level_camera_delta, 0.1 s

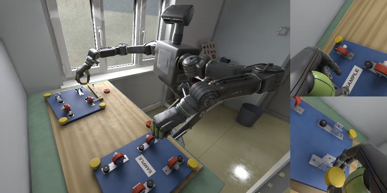R -429 462 909, 0 100 -1, -80 0 -59, 34, tips 16 22 124, 24 71 125, 6 71 125, -10 43 56, -22 42 51. L 92 389 357, 0 100 0, 99 0 14, 14, tips 15 -26 124, 15 -67 125, 6 -44 74, -9 -40 66, -21 -39 59. Base. Camera 565, 4 52 85, 100 -8 0

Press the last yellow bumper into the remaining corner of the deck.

R465511529501508501485t504541483i497479493m499479491r500500500l500500500 L500500500500500500501t500500500i500500500m500500500r500500500l500500501 B500500500
